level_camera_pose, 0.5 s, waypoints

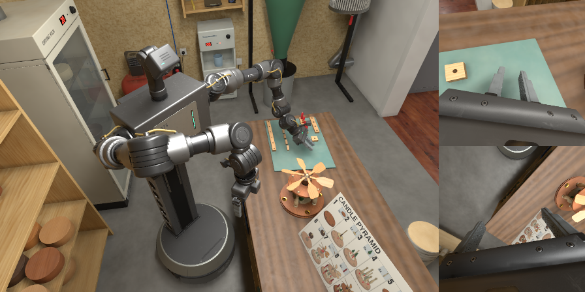R 28 798 531, 0 100 0, 48 0 88, 110. L 441 1156 1110, 68 67 -31, -43 1 -90, 28. Base. Camera 1219, -6 71 71, 100 8 0
R507700383500600500548500588110 L610789527568567469457501410028 B500500500

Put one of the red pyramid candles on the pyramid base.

R507699383 L604780571589545502502500400028
